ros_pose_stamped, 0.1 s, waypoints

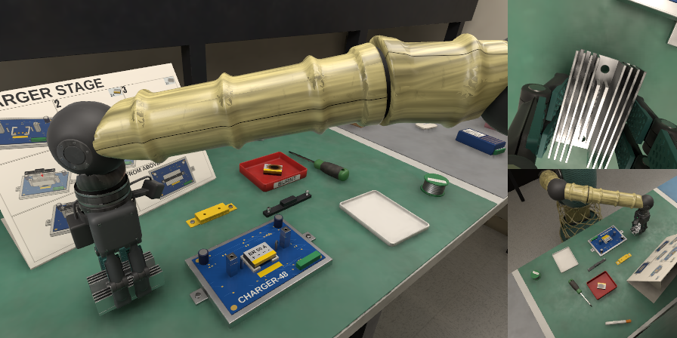R 723 207 46, 0 1 -100, -97 -24 0, 53. Base. Camera 341 163 440, 79 -34 -51, -38 -92 3
pose: {position: {x: 0.7233, y: 0.2066, z: 0.0464}, orientation: {x: -0.787, y: 0.617, z: 0.003, w: 0.003}}
gripper: {position: 0.0535}
base: {forward: 0.0000, left: 0.0000, turn_left: 0.000}

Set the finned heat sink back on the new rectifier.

pose: {position: {x: 0.7234, y: 0.2045, z: 0.0649}, orientation: {x: -0.787, y: 0.616, z: 0.002, w: 0.003}}
gripper: {position: 0.0436}
base: {forward: 0.0003, left: 0.0001, turn_left: 0.001}
